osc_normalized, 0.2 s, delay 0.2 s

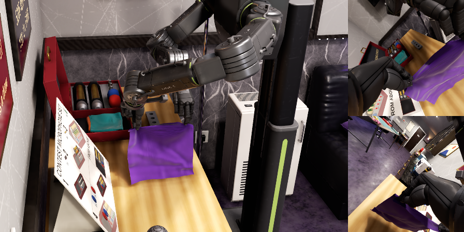R 300 240 207, 0 20 -98, -1 98 20, 0, tips 10 33 104, 18 33 102, 5 41 106, -9 36 47, -18 35 43. L 460 241 206, 0 0 -100, -2 100 0, 0, tips 13 -33 105, 21 -41 105, 5 -37 104, -9 -36 47, -18 -35 42. Base. Camera 612 1489 911, -18 -86 -47, -98 19 3

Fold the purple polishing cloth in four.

[0.001, -0.090, -0.091, -0.027, 0.000, 0.000, 1.00, 0.000, 0.000, 0.000, 0.000, 0.000, 0.000, 0.000, 0.000, 0.000, 0.000, 0.000, 0.000, 0.000, 0.000, 0.000, 0.003, -0.088, -0.089, 0.000, 0.000, 0.000, 1.00, 0.000, 0.000, 0.000, 0.000, 0.000, 0.000, 0.000, 0.000, 0.000, 0.000, 0.000, 0.000, 0.000, 0.000, 0.000, 0.000, 0.000, 0.000]
